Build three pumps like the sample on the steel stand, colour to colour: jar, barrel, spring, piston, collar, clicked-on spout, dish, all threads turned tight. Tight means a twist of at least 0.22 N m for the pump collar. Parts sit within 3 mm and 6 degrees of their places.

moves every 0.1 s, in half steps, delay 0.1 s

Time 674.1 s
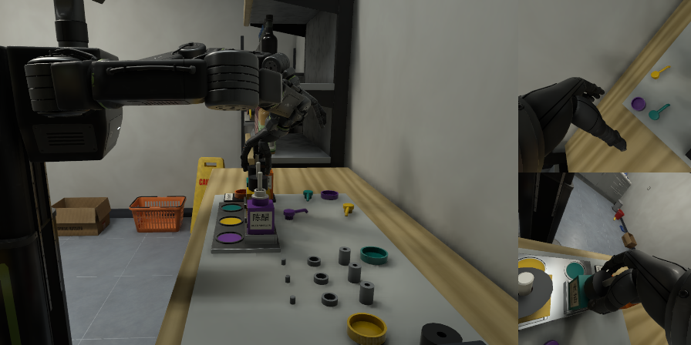C513 R497555488499600500413499549054t513506604i520572605m505573606r492534555l482532550e486498415 L535531532501600500402501519081t513510603i518411604m503410605r489410602l476412586e442480567

hold
hold
R499498498
R498498499500500500500
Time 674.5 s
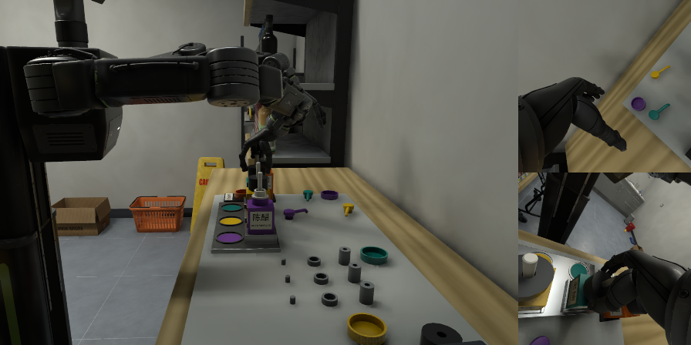C513 R497555488500600500410500544054t513506604i520572605m505573606r492534555l482532550e486497416 L534530532501600500402501519081t513510603i518411604m503410605r489410602l476412586e442480567

R498498499t499501500i500499500m500499500
Rt499505500i500495500m500495500
hold
Rt500505500i500495500m500495499
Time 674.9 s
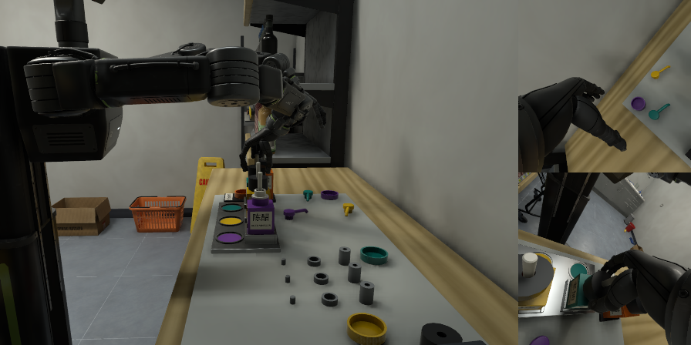C513 R497555488500600500410500544048t512509604i520569605m505569606r492534555l482532550e486497416 L534531532501600500402501519081t513510603i518411604m503410605r489410602l476412586e442480567

Rt500505500i500495500m500494499
Ri500495500m500495500
Rt501500500i500499500m501500500
R498500499500520500500t501505500i500498500m500498500
R499500498500550500500t501511499i499496500m500496499r500500498l501500498
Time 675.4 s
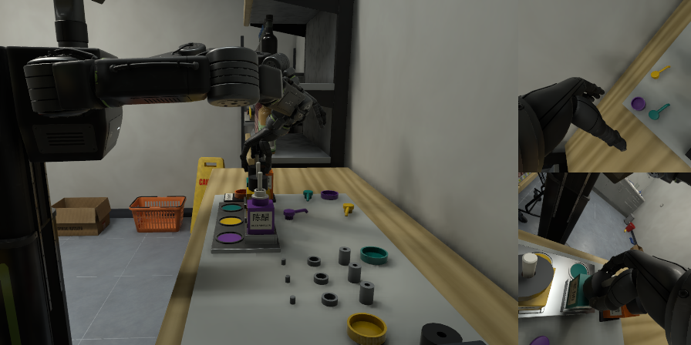C513 R497555488500600499411500546044t513510605i520566606m505566605r492534555l482532550e486497416 L534531532501600500402501519081t513510603i518411604m503410605r489410602l476412586e442480567

R499500498501586498500t501515498i499494499m500494498e493476432
R499500498501614498500r500500498
R501500498501632498500t501514498i499491499m500491498r500500498l501500498e479436422
R501500498502640501500r500500498e473402454
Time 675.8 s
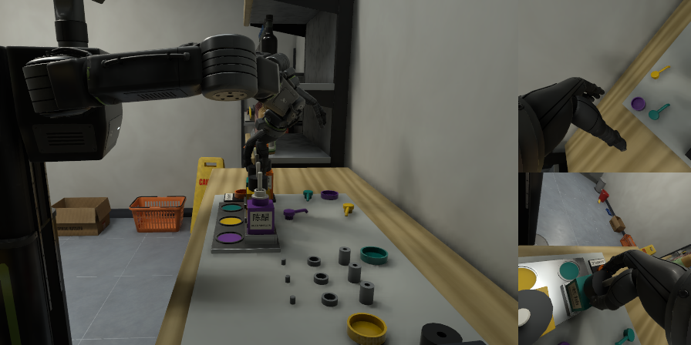C513 R497555488501600498443502582041t513512604i520566605m505567605r492534553l483532548e485494407 L534530532501600500402501519081t513510603i518411604m503410605r489410602l476412586e442480567

R498498499504616501500r500500498l500500498
R499498498504578501500r500500498l500500498
R499500498502544501500
R499500498500530500500i499492499r500500498l500500498
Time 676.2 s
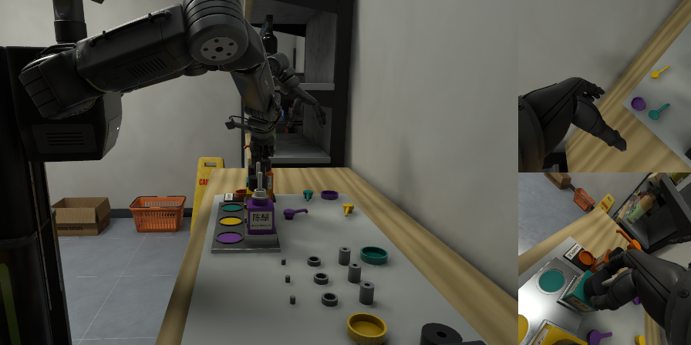C513 R497555488500600500505500600041t513512605i520565606m505566605r492534550l483532546e480475403 L534531532501600500402501519081t513510603i518411604m503410605r489410602l476412586e442481567

R499500498500526500500
R496500499501524498500
R498500499501524498500r500501498l500501499
R498500499500524500500
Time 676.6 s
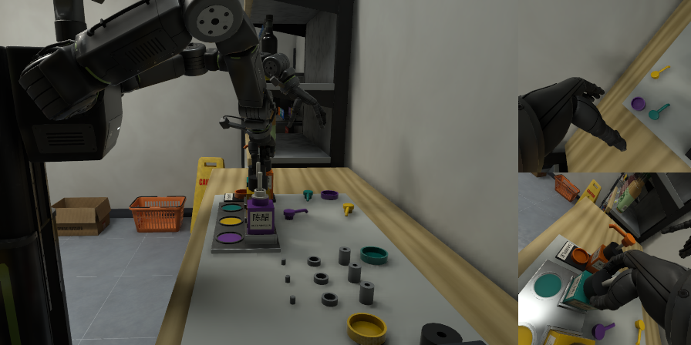C513 R497555488500600500518500598041t513512604i520565606m505566605r492534549l482532544e477468407 L534530532501600500402501519081t513510603i518411604m503410605r489410602l476412586e442481567

R499500496498524499500e475454553
R499500498498524499500e485472533
R495502497498524499500e502504499
R497502497500532500500
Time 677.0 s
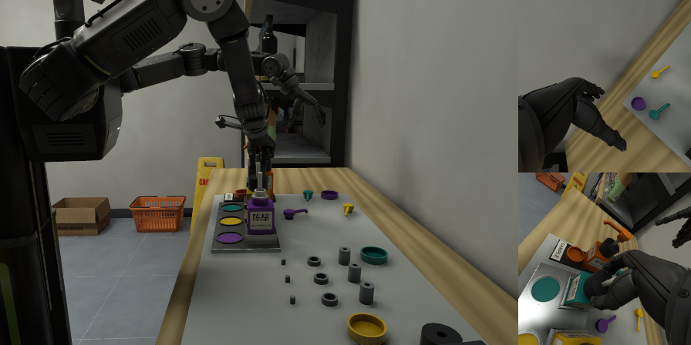C513 R497555488500600499533501594041t513512604i520565606m505566605r492535548l482533544e473459415 L534530532501600500402501519081t513510603i518411604m503410605r489410602l476412586e442481567

R497502497500564500500e542588428
R501500496501598498500e543598447
R503498495501626496500
R503498497501638496500e523544554
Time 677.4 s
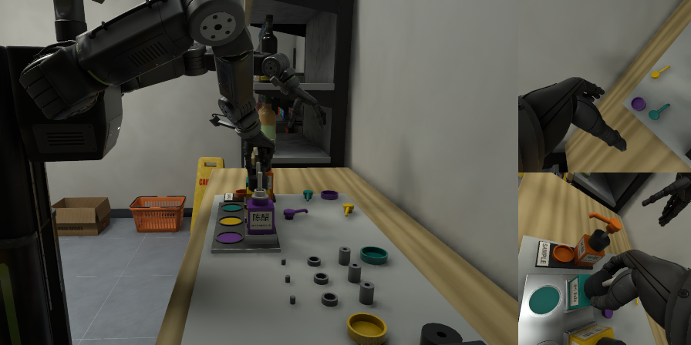C513 R497556488499600498566502575041t512512604i520565606m505566605r492535548l482533544e478469407 L535531532501600500402501519081t513510603i518411604m503410605r489410602l476412586e442480567

R501500498501642496500e509510598
R498502499501644498500e496490623
R497502497499644498500e472462646
R497500497499644498500e459460648
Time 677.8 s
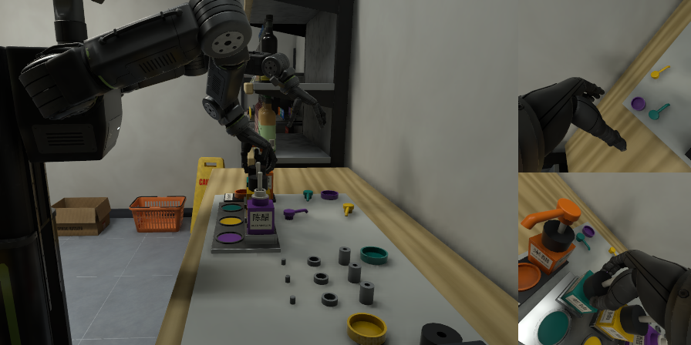C513 R498556488499600500600501490041t513511604i520565606m506565605r492535548l482533544e479472425 L534530532501600500402501519081t513510603i518411604m503410605r489410602l476412586e442481567

R497500495497644497500i499494499m499494499r500501499l500501499e458478636
R497500497498638499500e456490621
R497500497498602499500e464496588
hold
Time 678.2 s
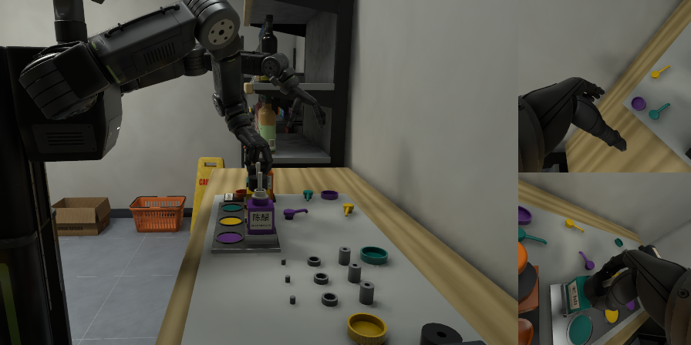C513 R497556488500600500563500423041t512511604i520564605m505565605r492536547l482534543e472468445 L534531532501600500402501519081t513510603i518411604m503410605r489410602l476412586e442481566

hold
hold
hold
hold
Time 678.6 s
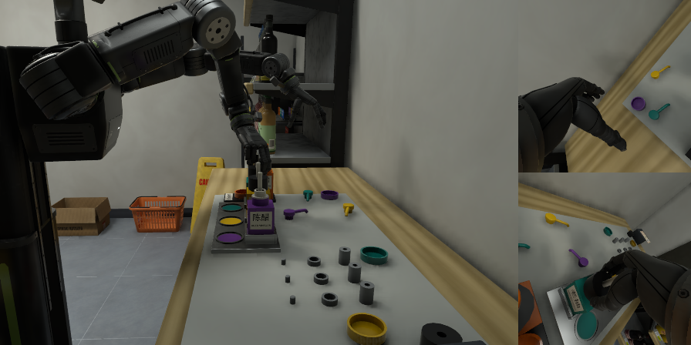C513 R497556487500600500557500418041t512511604i520564605m505565605r492536547l482534543e470468448 L534531532501600500402501519081t513510603i518411604m503410605r489410602l476412586e442480566

Rt502508499i500496499m500496499
R497500497500502500500t500501500i500499500m500499500
Rt500499500i500501500m500501500
R499500498500496500500t500499500i500502500m500502500
R499500498500470500500t500499500i500503500m500503500e511504480
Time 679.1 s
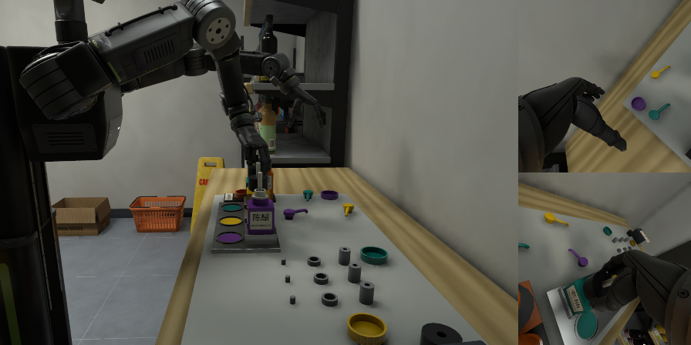C513 R497556487500600499556500417044t512509604i520566605m505566606r492536547l482534543e470468448 L534531532501600500402501519081t513510603i518411604m503410605r489410602l476412586e442480567

R499498498500438500500t500498500i500503500m500503500e525508451
R499498498500404500500t500495500i500506500m500506500r500499502l500499502
R499498498502380501500r500498505l500499504e525492414
R498498499502364501500t501498500r500500504e528500394
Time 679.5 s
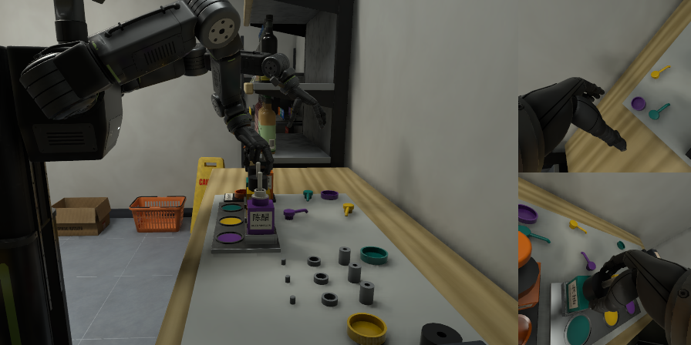C513 R498556487500600499584500445052t512506604i520570605m505571606r492535548l482534544e473468441 L534531532501600500402501519081t513510603i518411604m503410605r489410602l476412586e442480567

R496498499502360501500t501501500r500499503e538530363
R496498499500358500500r500500502l501499502
R497498497502358501500t500501500m501500500l501499502
R499498498502362501500r500500502l501499502e506528384
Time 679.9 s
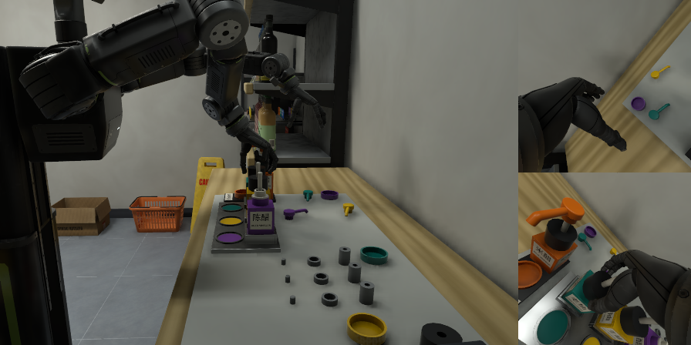C513 R497556488499600499594501535054t513506604i520572605m505573605r492534552l482533548e479471416 L534531532501600500402501519081t513510603i518411604m503410605r489410602l476412586e442481567

R497500497502366501500e504536398
R497500497502382501500r500500502l500500501e500526430
R499498498502398501500
R502496501504412501500r500500502l500500501e501514480
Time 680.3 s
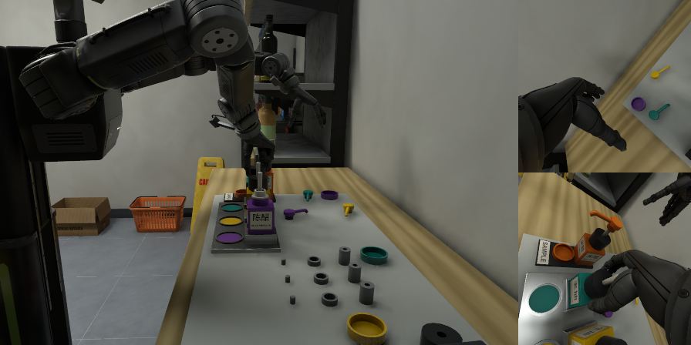C513 R497556487499600498552502585054t513506604i520572605m506573605r492534554l482532549e480474404 L534530532501600500402501519081t513510603i518411604m503410605r489410602l476412586e442480567

R503494503504416499500
R501496502504410501500
R498500499502400501500
R497500497502388501500l500501500
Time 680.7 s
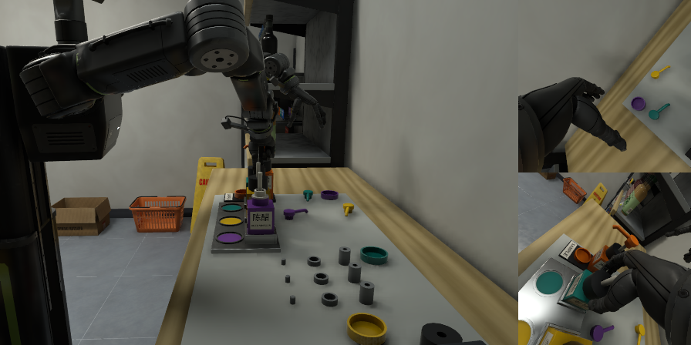C513 R497556488500600498496502600054t513506604i520572605m506573605r492534556l482532550e482486398 L534531532501600500402501519081t513510603i518411604m503410605r489410602l476412586e442480567

R497500497502374501500e523592547
R496498499501364502500
R493498502501358502500e516530610 Le503504497
R493498502503386503500e510504602
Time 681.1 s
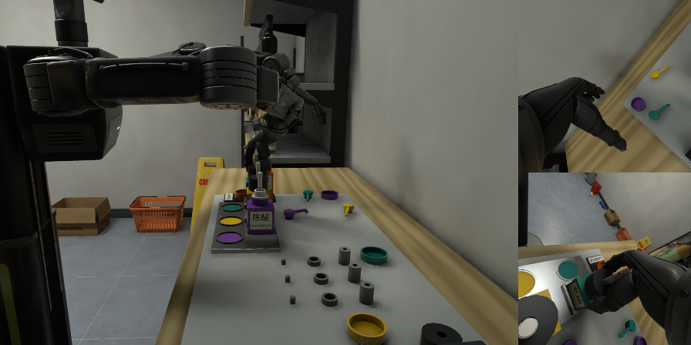C513 R497556487500600499427501569054t513506604i520572605m506573605r492534556l482533550e485499408 L534531532501600500402501519081t513510603i518411604m503410605r489410602l476412586e442480567

R496496501502430501500
hold
hold
hold
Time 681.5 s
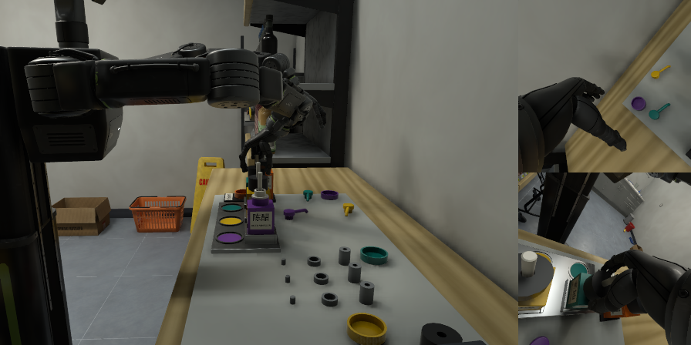C513 R497556488500600500410500543054t513506604i520572605m506573605r492534556l482533550e486498416 L534530532501600500402501519081t513510603i518411604m503410605r489410602l476412586e442480567

hold
hold
Rt500501500m500499500
Rt500506500i500495500m500495500
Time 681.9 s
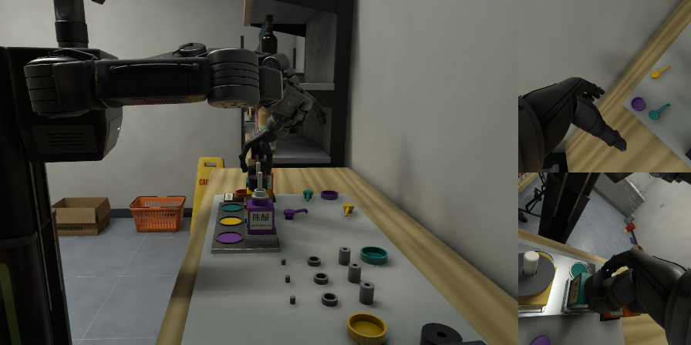C513 R497556488500600500410500543054t513506604i520572605m506573605r492534556l482533550e486498416 L534531532501600500402501519081t513510603i518411604m503410605r489410602l476412586e442481567

hold
Ri500495500m500495500
Rt500504500i500495500m500495500
Rt500504500i500495500m500498500
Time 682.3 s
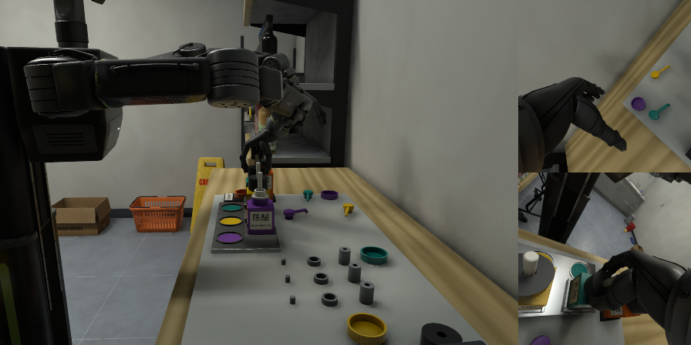C513 R497556488500600500410500543044t513511604i520567605m506568606r492534556l482533550e486498416 L534531532501600500402501519081t513510603i518411604m503410605r489410602l476412586e442481567

Rt500499500i500498500m499500500
Rt501509499i499497500m500495499r500500499
R498500499500504500500t501519497i499492499m500490498r500500497l500500498
R498500499500530500500t502527494i498488498m500487496
R498500499500560500500l501500498e496490451
R499500498501596498500t502526494i498486497m499485496r500500498l501500498
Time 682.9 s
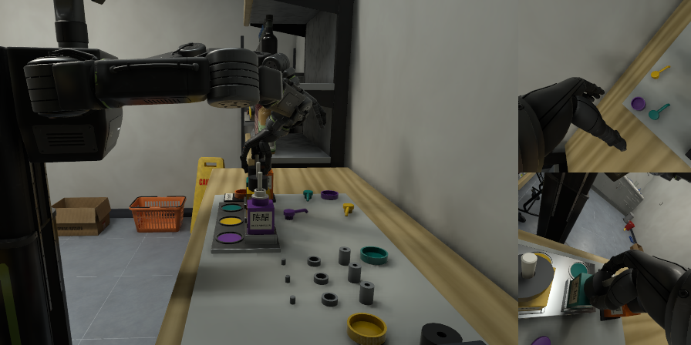C513 R497556488500600499414501552040t513513604i520565605m506566605r492534553l482533548e485497413 L534531532501600500402501519081t513510603i518411604m503410605r489410602l476412586e442481567

R499500498501620498500r500500498e485452417
R501500498502636499500r500500498l500500498
R500500500502634501500r500500498l500500498e472392466
R498500499504604501500
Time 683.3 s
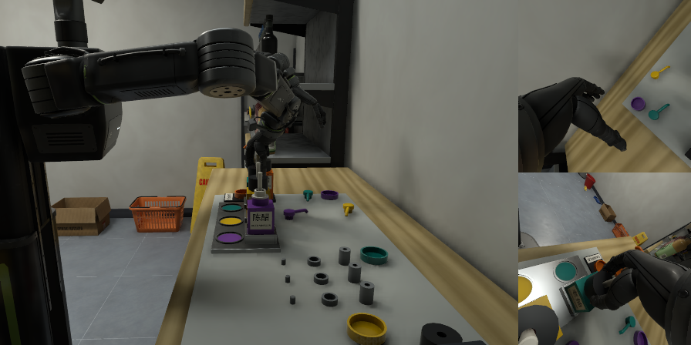C513 R497556488501600498468502595040t513513605i520565605m505566605r492534551l483533546e482486401 L534530532501600500402501519081t513510603i518411604m503410605r489410602l476412586e442480567

R498500499504566501500t502527493i499487498m500487496r499500498l500500498
R499498498502540501500
R499500498500528500500
R499500498500526500500r500501498l500501499
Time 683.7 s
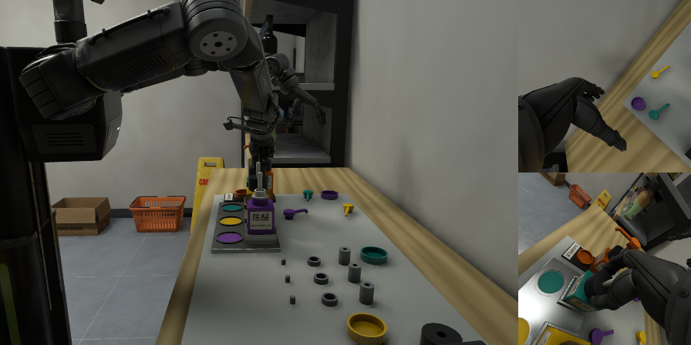C513 R497556488500600499509501600040t513513604i520565605m505566605r491534549l482533544e479472404 L534531532501600500402501519081t513510603i518411604m503410605r489410602l476412586e442481566

R498500499501524498500
R498500499501524498500
R498500499500524500500
R499500498498524499500e482462545
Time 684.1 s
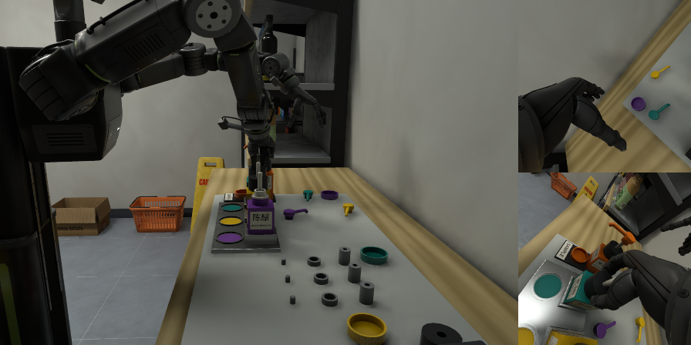C513 R497556488500600500523500597040t513513604i520565605m505566605r492535548l482534543e475462413 L534530532501600500402501519081t513510603i518411604m503410605r489410602l476412586e442481566

R497500497500524500500e494490513
R499500498500526500500
R498500499500534500500e529558444
R501500498501548498500e536580435
